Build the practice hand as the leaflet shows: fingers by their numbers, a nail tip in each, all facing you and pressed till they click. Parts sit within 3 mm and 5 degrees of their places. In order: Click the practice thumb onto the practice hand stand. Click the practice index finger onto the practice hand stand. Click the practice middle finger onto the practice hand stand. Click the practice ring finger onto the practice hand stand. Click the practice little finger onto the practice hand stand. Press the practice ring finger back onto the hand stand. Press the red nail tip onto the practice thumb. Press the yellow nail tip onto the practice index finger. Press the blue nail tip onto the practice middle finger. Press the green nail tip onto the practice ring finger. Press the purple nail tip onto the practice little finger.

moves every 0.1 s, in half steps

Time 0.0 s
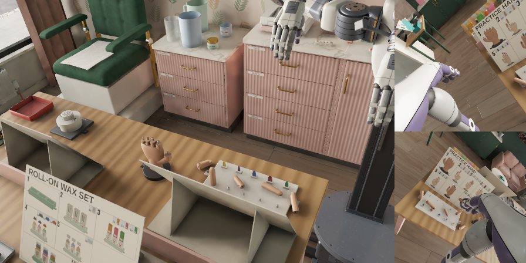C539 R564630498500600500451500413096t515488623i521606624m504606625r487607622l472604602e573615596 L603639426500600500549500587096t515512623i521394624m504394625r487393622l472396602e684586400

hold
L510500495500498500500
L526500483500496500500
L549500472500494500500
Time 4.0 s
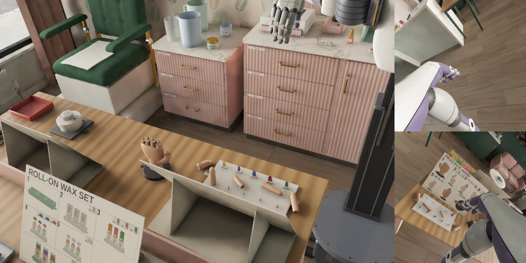C539 R562617500499600500451500413096t515488623i521606624m504606625r487607622l472604602e570603598 L673627385500600500516500599096t515512623i521394624m504394625r487393622l472396602e759591402

B500456500
B500447500
B500441500
L497500501500500500500 B500439499
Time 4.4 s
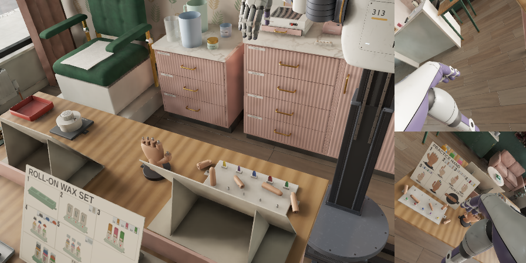C539 R539618513500600500451500413096t515488623i521606624m504606625r487607622l472604602e550603609 L649626398501600500517500599096t515512623i521394624m504394625r487393622l472396602e739591413

L503500499 B500442499
B500447500
B501455500
B501465500
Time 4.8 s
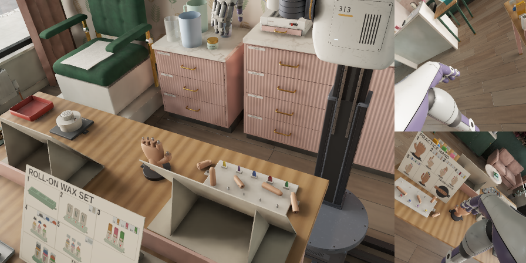C539 R519618524500600500451500413096t515488623i521606624m504606625r487607622l472604602e530603620 L630626409500600500517500599096t515512623i521394624m504394625r487393622l472396602e719591424

B499478500
hold
hold
hold
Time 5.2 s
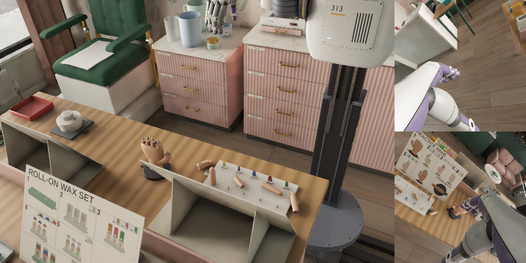C539 R516618526500600500451500413096t515488623i521606624m504606625r487607622l472604602e525603623 L627626411501600500517500599096t515512623i521394624m504394625r487393622l472396602e714591427

hold
hold
hold
hold
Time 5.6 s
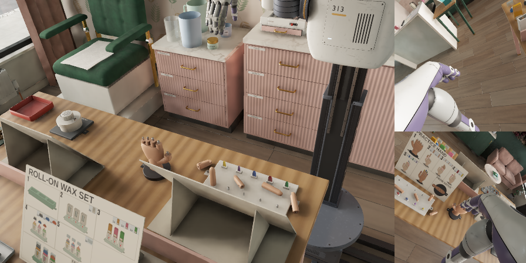C539 R516618526500600500451500413096t515488623i521606624m504606625r487607622l472604602e525603623 L627626411500600500517500599096t515512623i521394624m504394625r487393622l472396602e714591427

hold
hold
hold
hold
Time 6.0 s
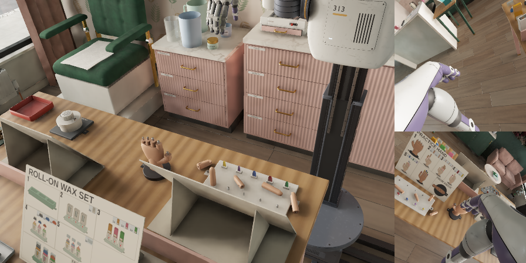C539 R517617525500600500451500413096t515488623i521606624m504606625r487607622l472604602e525603623 L628627410500600500517500599096t515512623i521394624m504394625r487393622l472396602e714591427

Rm500498500
Ri498500500m500481499r500489501l500498501
Ri496500500m500456485r500458494l502476507
Ri495500500m502444462r502436467l506446496
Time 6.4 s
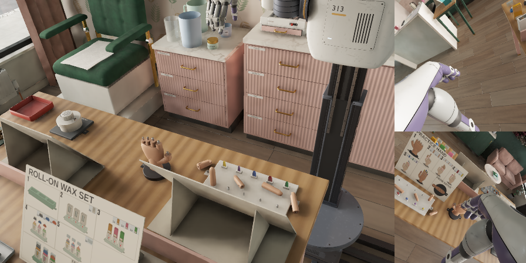C539 R517618526500600500451500413087t515488623i518605624m504574618r487579621l473590608e525603623 L627626411500600500517500599096t515512623i521394624m504394625r487393622l472396602e714591427

Rm502457456r503448447l507438468
Ri498500500m502481468r502477454l504461454
Rr501497475l502488462
Rm500499494r500500493
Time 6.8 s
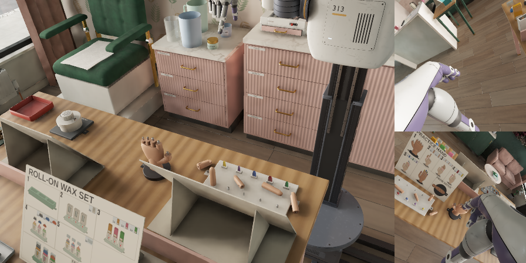C539 R517618526500600500451500413072t515488623i516605624m506544579r490541568l478539563e525603623 L627626411500600500517500599096t515512623i521394624m504394625r487393622l472396602e714591427

Rm500500495r500500498
R501500498r500500498l500500498
R504502493497500495500
R511504485496502486500
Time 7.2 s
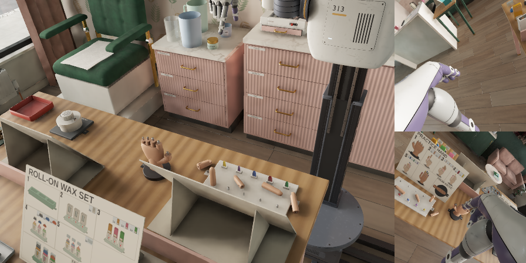C539 R517618525501600499451500413072t515488623i516605624m506544574r490540566l478539560e525603623 L628626411500600500517500599096t515512623i521394624m504394625r487393622l472396602e714591427

R520506477495504477500
R527506469494504467500e481488486
R534506458493506458500e480482485
R541504452492512447500
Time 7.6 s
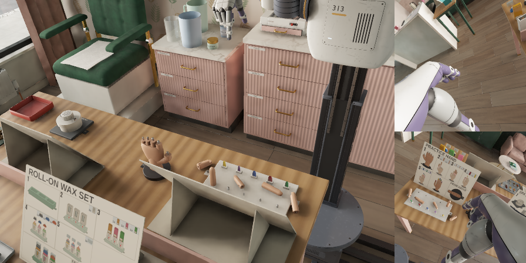C539 R525619517529595494448510415072t515488623i516605624m506544574r490540566l478539560e521600620 L627626411500600500517500599096t515512623i521394624m504394625r487393622l472396602e714591427

R547502446493516437500
R548498442495520429500e464492468
R548494436499524418500e464490468
R547488431505530407500e460494460
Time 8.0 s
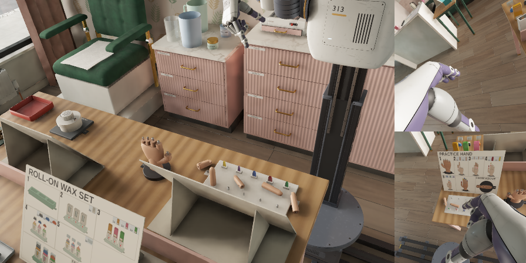C539 R537617504574565484449539423072t515488623i516605624m506544574r490540566l478539560e513598613 L627626411500600500517500599096t515512623i521394624m504394625r487393622l472396602e714591427

R540484427512536397500e456506454
R527484423520542391500e457512451
R508486416530546386500e458516449
R490496413541548379500e459524451
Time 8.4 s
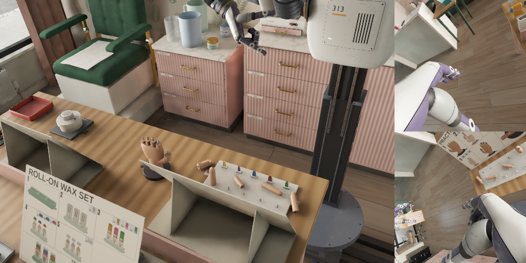C539 R543611486592497461481583448072t515488623i516605624m506544574r490540566l478539560e503601602 L628626411500600500517500599096t515512623i521394624m504394625r487393622l472396602e714591427

R472512409549550373500e462534448
R454536408559552368500e467542452
R441560408567554364500
R433582414570556365500
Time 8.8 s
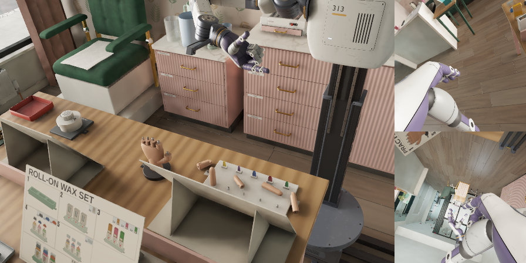C539 R531619464540455420556581482072t515488623i516605624m506544574r490540566l478539560e496610591 L627626411500600500517500599096t515512623i521394624m504394625r487393622l472396602e714591427

R432594424569560369500
R439590441562560383500
R450576459552558403500
R459570472546556416500
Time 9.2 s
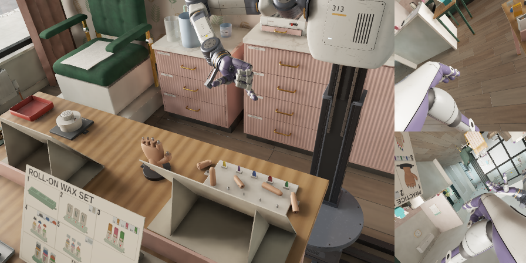C539 R515638452474491404593524472072t515488623i516605624m506544574r490540566l478539560e493620584 L627626411500600500517500599096t515512623i521394624m504394625r487393622l472396602e714591427

R469568486543552425500
R478574497543548430500e498528487
R487578508543548432500e497518484
R499576516541546438500e497518484
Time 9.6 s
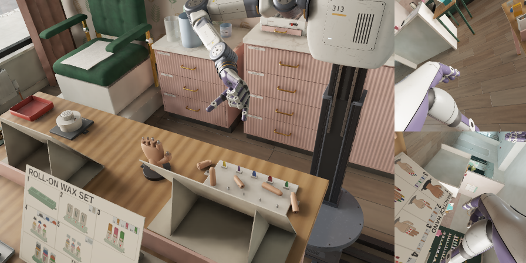C539 R510657452450541424581491442072t515488623i516605624m506544574r490540566l478539560e493626581 L627626411500600500517500599096t515512623i521394624m504394625r487393622l472396602e714591427

R509576526542542442500e499520485
R515574532540538448500
R520568536538536453500
R523560539536534459500
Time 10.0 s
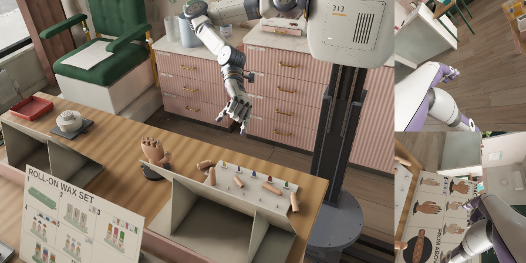C539 R514674461455577455556486418072t515488623i516605624m506544574r490540566l478539560e492630578 L627626411500600500517500599096t515512623i521394624m504394625r487393622l472396602e714591427

R526552538532530464500
R526544536529526469500
R523534533526522477500
R520526529523516482500
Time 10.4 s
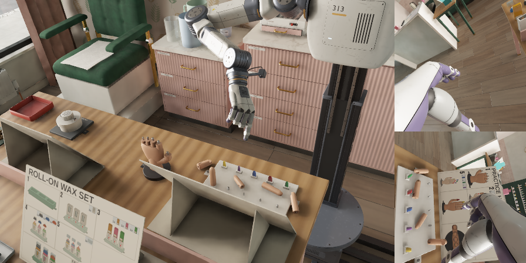C539 R520683469467592481538494408072t515488623i516605624m506544574r490540566l478539560e493634576 L627626411500600500517500599096t515512623i521394624m504394625r487393622l472396602e714591427

R515520524517512487500
R512514516511510491500
R506508508506506496500
hold
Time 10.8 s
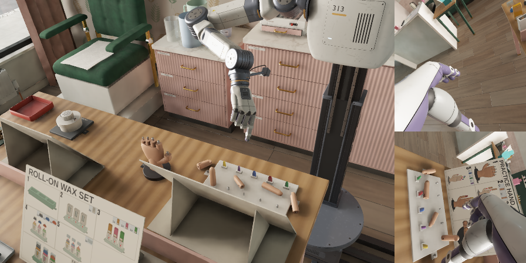C539 R522686473471595489532499405072t515488623i516605624m506544574r490540566l478539560e493635575 L627626411500600500517500599096t515512623i521394624m504394625r487393622l472396602e714591427

hold
R500500500
hold
R497504503
R479526512498496506500
R461552523498492514500t500505501i500495501
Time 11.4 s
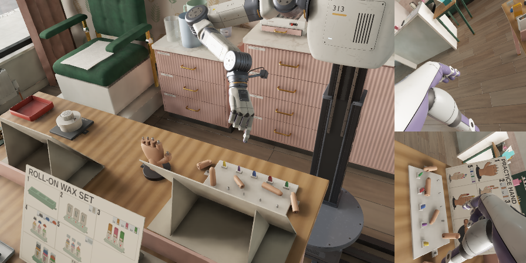C539 R519690474469594488534499406072t515488623i516605624m506544574r490540566l478539560e493634577 L628626410500600500517500599096t515512623i521394624m504394625r487393622l472396602e714591427

R446570531494488519500t500512501i500489501
R438576535493488521500t500512501i500487501
R437582534491488522500t500513500i500487500
R440580531491488520500t500512500i500487500
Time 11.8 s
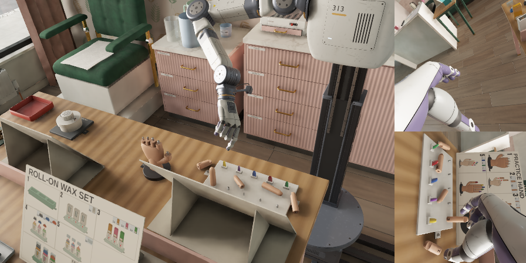C539 R507704480458588481541500409052t515501624i516591625m506544574r490540566l478539560e495630584 L627626411500600500517500599096t515512623i521394624m504394625r487393622l472396602e714591427

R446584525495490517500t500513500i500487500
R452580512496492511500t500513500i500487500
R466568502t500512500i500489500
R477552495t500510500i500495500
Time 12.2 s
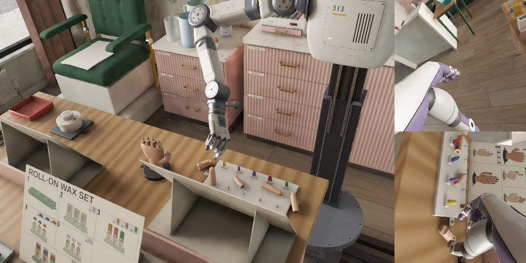C539 R497720483452584475546501411028t515516624i516575625m506544574r490540566l478539560e496636585 L627626411500600500517500599096t515512623i521394624m504394625r487393622l472396602e714591427

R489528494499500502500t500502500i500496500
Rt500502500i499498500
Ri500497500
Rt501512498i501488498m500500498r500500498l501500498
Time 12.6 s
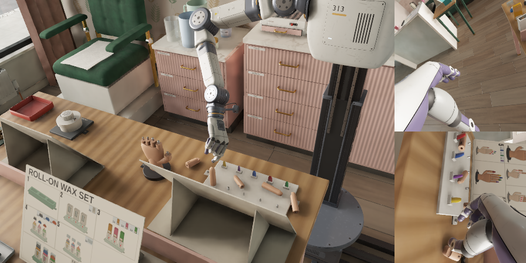C539 R496724482451584475546501411022t515521624i515571625m506543574r490540566l478539560e497638584 L628626411500600500517500599096t515512623i521394624m504394625r487393622l472396602e714591427

R496498501499498502500t500504499i500496499m501500500r500499500l501500499
R474492509493492510500t499499500i499502500m500500501r500500501
R452486518488484519500t499495501l500500501
R449498521488480519500
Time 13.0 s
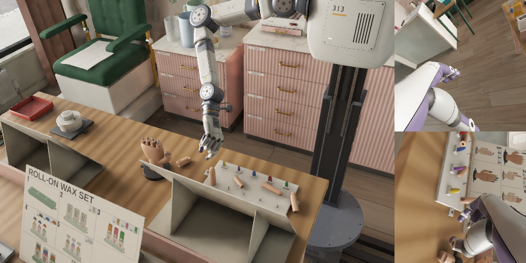C539 R489722484446577466553500415019t515523624i515571625m506543575r490540566l479539559e498636587 L627626410500600500517500599096t515512623i521394624m504394625r487393622l472396602e714591427

R454514519488482517500
R473516512493490510500
hold
hold
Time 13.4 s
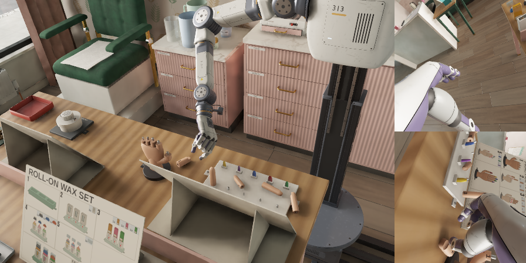C539 R484724486444572459559500419020t515522624i515571625m506543575r490540566l479539560e501639590 L627626411500600500517500599096t515512623i521394624m504394625r487393622l472396602e714591427

hold
hold
R500500500
R491496501496500505500
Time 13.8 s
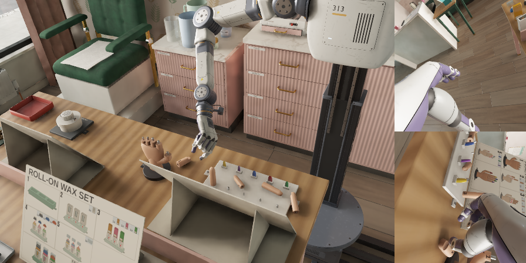C539 R484723486444572459558500419020t515522624i515571625m506543575r490540566l479539560e501639590 L628626411500600500517500599096t515512623i521394624m504394625r487393622l472396602e714591427

R474488509489498515500
R464494516486496519500
R462510519488496519500
R473516512491498514500
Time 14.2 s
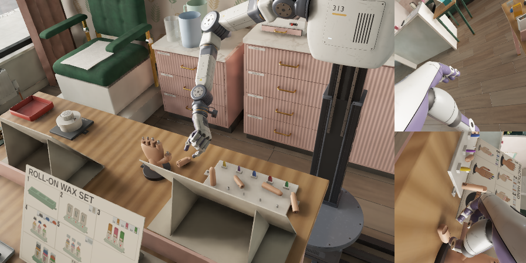C539 R477723488437561452560500420020t515522624i515571625m506543575r490540566l479539560e508648596 L628626411500600500517500599096t515512623i521394624m504394625r487393622l472396602e714591427

R488512505496500507500
hold
R500500500
hold
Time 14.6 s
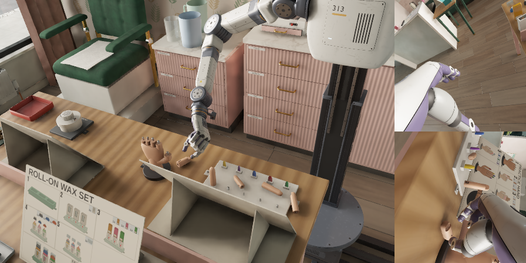C539 R476724489435559451560500420020t515522624i515571625m506543575r490540566l479539560e511651597 L627626410500600500517500599096t515512623i521394624m504394625r487393622l472396602e714591427

hold
R494514494499500502500
R487528489499498502500
R483530488
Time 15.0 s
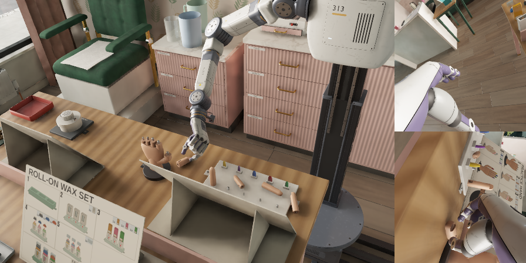C539 R474728488435558450561500421020t515522624i515571625m506543575r490540566l479539560e512654595 L628626411500600500517500599096t515512623i521394624m504394625r487393622l472396602e714591427

R481524488
R488514490
hold
hold
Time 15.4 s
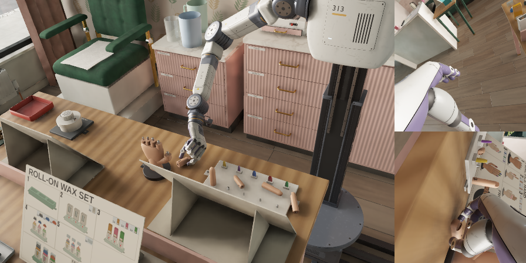C539 R472730486435558450561500421020t515522624i515571625m506543575r490540566l479539560e512657592 L627626411500600500517500599096t515512623i521394624m504394625r487393622l472396602e714591427

Rt500506500i500496500
hold
hold
Rt500505500i500496500
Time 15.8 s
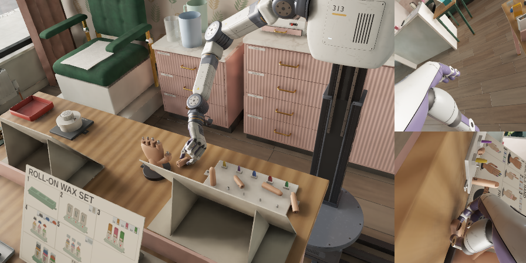C539 R472730486435558450561500421013t515528624i515568625m506543575r490540566l479539560e512656592 L627626411500600500517500599096t515512623i521394624m504394625r487393622l472396602e714591427

Rt500504500i500496500
Rt500504500
Rt500504500i500496500
Rt500499500i500498500
Rt501506498i501494498m500500499r500500499l500500499
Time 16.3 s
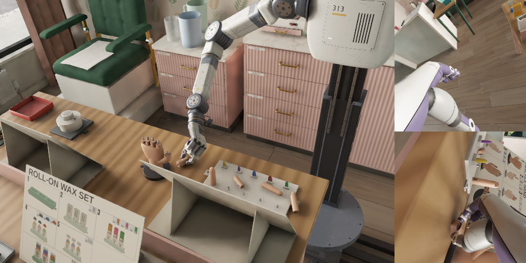C539 R472730486435558450561500421008t515531625i515565626m506543575r490540566l479539560e512656592 L628626411500600500517500599096t515512623i521394624m504394625r487393622l472396602e714591427

Rt501513496i502488496m500500497r500500497l500500497
Rt502519493i503483494l501500497
Rt502518494i502484495m500500497r500500497
Rm500500497r500500497l501501498
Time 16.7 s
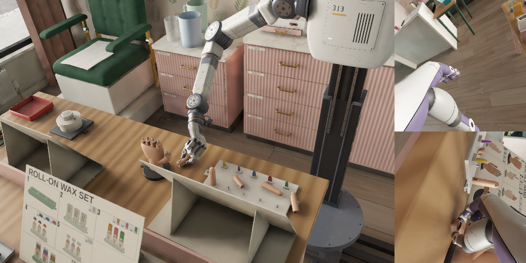C539 R472730486435558450561500421005t515533624i516563625m506544572r490540563l479539557e512656592 L627626411500600500517500599096t515512623i521394624m504394625r487393622l472396602e714591427

Rm500500497l501500498
Rm500500497r500500497l500500498
R500496500t502512496i502488496m500500497r500500497l500500498
R500470500t501506498i501494498m500500497l500500498
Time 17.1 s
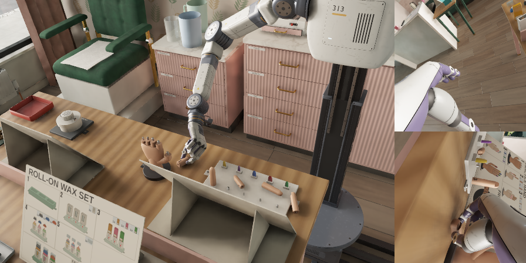C539 R472730486435558450561500421006t515533624i515563625m506544568r490540560l479540554e511656593 L627626411500600500517500599096t515512623i521394624m504394625r487393622l472396602e714591427

R500440500m500500497r500501497l500501498
R501418496502508494500m500500497l500501498
R505418491508518488500
R509442484514528477500t501508498i501492498m500501498r500501499l500501499
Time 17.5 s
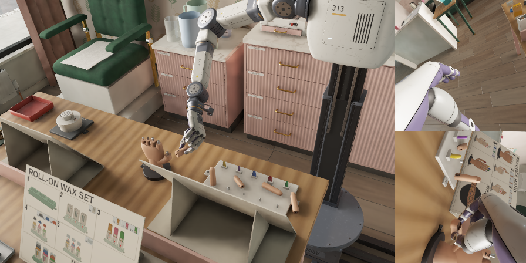C539 R472717486435560454558500418007t515532624i515564625m506544565r490541558l478541552e503641594 L627626411500600500517500599096t515512623i521394624m504394625r487393622l472396602e714591427

R507472483516538469500t501507499i501493499l500501499e456440461
R505488483516546463500t501508498i501492498r499501499
R510498482516550457500t501507498i501493498r499501499
R510498482511554451500t501509497i501491497
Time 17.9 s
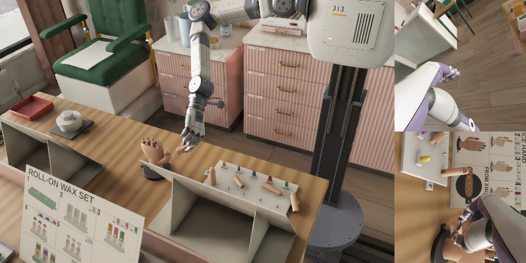C539 R474712483444582484526499404007t515532624i515564625m506545563r490542556l478542551e496633586 L627626410500600500517500599096t515512623i521394624m504394625r487393622l472396602e714591427

R510500482508554450500t501507498i501493498r500501499
R509500480502556448500
R506500481497556449500
R507504485492554451500
